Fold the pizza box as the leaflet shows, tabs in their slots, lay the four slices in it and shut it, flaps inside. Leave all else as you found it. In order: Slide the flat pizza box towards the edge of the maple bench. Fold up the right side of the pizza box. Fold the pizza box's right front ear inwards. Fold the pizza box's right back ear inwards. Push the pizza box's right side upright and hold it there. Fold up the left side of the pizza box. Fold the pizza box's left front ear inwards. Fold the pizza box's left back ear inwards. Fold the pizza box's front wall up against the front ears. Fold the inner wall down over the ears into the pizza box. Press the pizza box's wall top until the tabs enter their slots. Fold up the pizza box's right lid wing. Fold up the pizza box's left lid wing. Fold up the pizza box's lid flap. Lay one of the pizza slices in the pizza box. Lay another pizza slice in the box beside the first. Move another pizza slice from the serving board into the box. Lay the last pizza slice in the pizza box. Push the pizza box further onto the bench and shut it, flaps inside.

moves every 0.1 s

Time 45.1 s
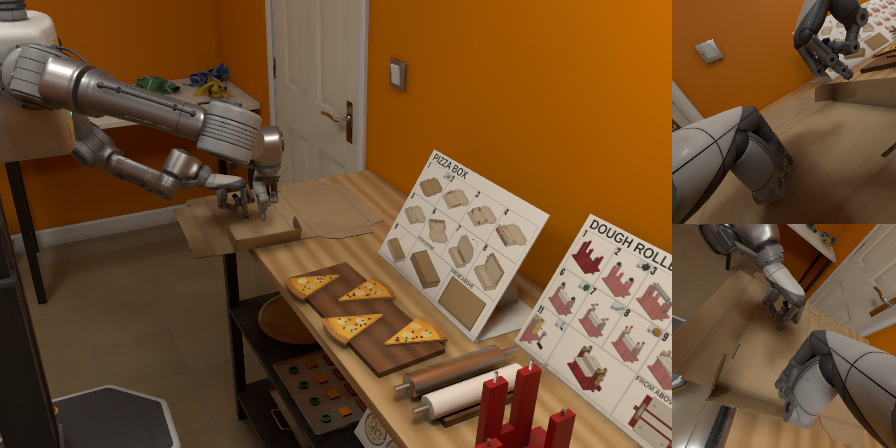C527 R449682633505598480484520597000t523548587i519551634m506547580r489543571e446594538 L430699670538592489408535482000t523452586i519449634m507453580r489457571e310662711

hold
Li498493502
Ri500501500
Rt499500508i498509503 Li498493502
Rt496493529i497524505 Li499494501
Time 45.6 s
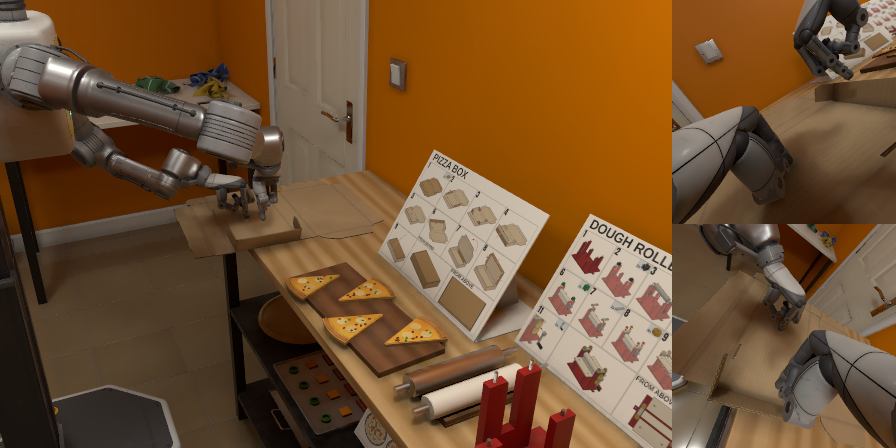C527 R449682633504598480484520597000t522548588i518553635m506547580r489543571e446594538 L430699670538592489408535482000t523452587i518448635m507453580r489457571e310662711

Rt491470545i497546503
Rt488445537i499545499
Rt490450519i499530497 Li498493502
Rt495473503i501515497 Li498493501
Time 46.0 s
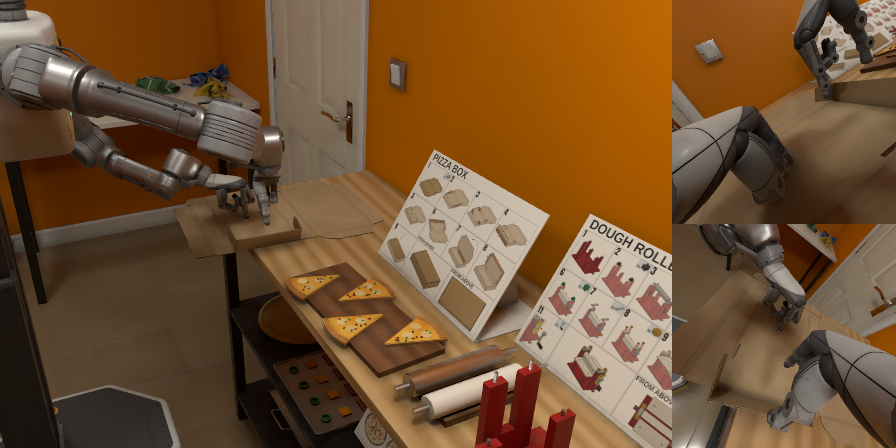C527 R449682633504598480484520597057t510501635i516600637m506547580r489543571e446594538 L430699670538592489408535482000t523452586i519448634m507453580r489457571e310662711

Rt499491499i501512497 Li498492502
Rt500496499i501510497 Li499494501
R500502500
R500513500
